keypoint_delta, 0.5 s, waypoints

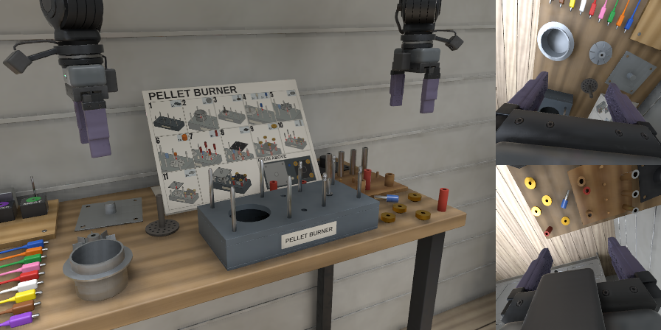R 369 150 876, 0 100 0, -28 0 96, 94. L -255 150 605, 0 100 0, -51 0 86, 94. Base. Camera 373, -1 31 95, 100 3 0

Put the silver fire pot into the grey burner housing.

R500500500 L509624424506501501495500495 B500500500
